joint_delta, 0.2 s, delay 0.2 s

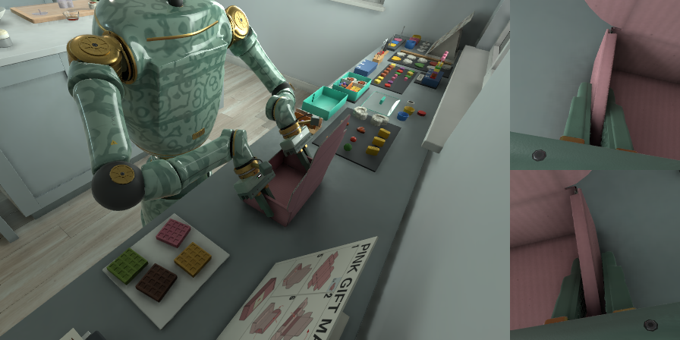R joints 79 33 -94 117 54 -100 122, 531 -105 810, 66 0 -75, 0 -100 0, 15. L joints 46 28 -56 119 44 -110 96, 534 119 819, 68 0 -73, 0 -100 1, 9. Torso joints 241. Base. Camera 732 -547 1389, -38 63 -67, 81 58 8

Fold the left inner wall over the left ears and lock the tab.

R489496491490466506507500 L494501487474473540487499 T499
